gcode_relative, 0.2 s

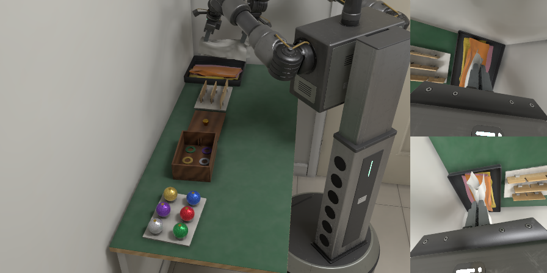R 629 54 225, 35 10 -93, -73 65 -21, 3. L 747 187 225, 35 11 -93, 74 -65 20, 3. Base. Camera -959 1137 1120, 70 -38 -61, -50 -87 -4

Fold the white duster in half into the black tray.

T1 G91 G1 X-0.2 Y0.9 Z0.1 A0.0 B0.0 C0.0 S3.3
T2 G91 G1 X-0.5 Y1.0 Z0.0 A0.0 B0.0 C0.0 S0.0
M100 (base) 4.6 0.0 -0.9
